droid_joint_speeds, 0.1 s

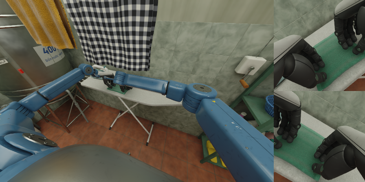R joints 81 -13 -93 75 -143 77 -85, 708 394 908, 10 18 -98, 99 6 12, 16, tips 22 48 177, 30 85 178, 6 85 177, -17 86 173, -40 89 155. L joints 14 69 -9 101 79 -55 2, 709 524 909, 8 -20 -98, -97 21 -12, 15, tips 21 -49 177, 30 -84 178, 6 -85 178, -18 -85 173, -39 -88 155. Torso joints 338. Camera 136 37 1460, 70 28 -66, 37 -93 0

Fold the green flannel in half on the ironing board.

[0.04, 0.02, -0.09, 0.21, -0.18, 0.13, 0.19, 0.93, 0.000, 0.050, -0.015, 0.000, -0.020, -0.010, 0.000, -0.018, 0.001, 0.000, -0.030, 0.000, 0.000, -0.030, 0.000, -0.65, 0.18, 0.44, 0.22, 0.13, 0.52, -0.06, 0.88, 0.000, 0.000, 0.000, 0.000, 0.000, 0.000, 0.000, 0.000, 0.000, 0.000, 0.000, 0.000, 0.000, 0.000, 0.000, 0.000]
